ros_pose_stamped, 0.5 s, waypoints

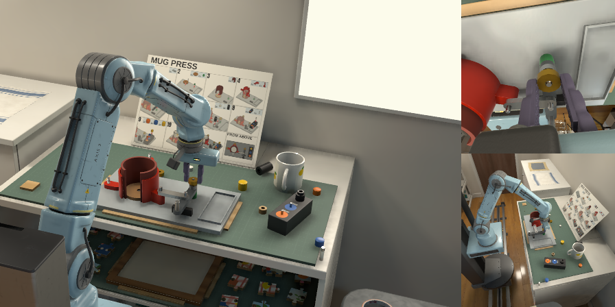R 525 -121 947, 0 2 -100, 7 -100 -1, 25. Base. Camera -823 -572 1762, 86 22 -46, 27 -96 5
pose: {position: {x: 0.5251, y: -0.1214, z: 0.9466}, orientation: {x: -0.999, y: -0.037, z: -0.003, w: 0.008}}
gripper: {position: 0.0254}
base: {forward: 0.0000, left: 0.0000, turn_left: 0.000}

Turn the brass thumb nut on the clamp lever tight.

pose: {position: {x: 0.5295, y: -0.1227, z: 0.9476}, orientation: {x: -0.986, y: 0.169, z: -0.004, w: 0.006}}
gripper: {position: 0.0207}
